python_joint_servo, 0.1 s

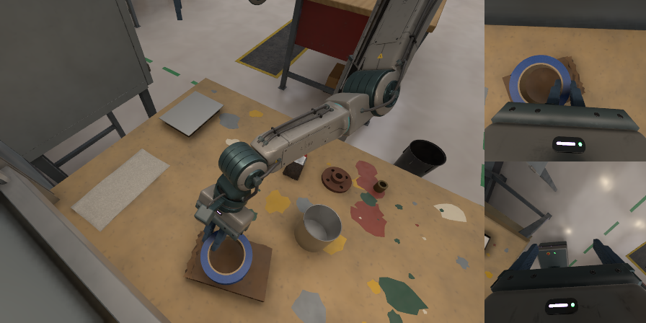R joints 48 0 68 0 -116 0, 725 -239 204, 0 0 -100, 0 -100 0, 110. L joints 36 38 50 20 -63 -160, 685 711 91, 38 33 -87, 65 -76 0, 17. Torso joints 915. Camera 653 861 596, -12 -57 -81, -98 17 2
right.servo_j([0.837, 0.001, 1.187, 0.001, -2.021, 0.000])
right.gripper.move(0.110)
left.servo_j([0.621, 0.656, 0.868, 0.350, -1.098, -2.796])
left.gripper.move(0.017)
torso.move(0.915)

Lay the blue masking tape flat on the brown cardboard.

left.servo_j([0.622, 0.653, 0.861, 0.346, -1.092, -2.796])
left.gripper.move(0.000)
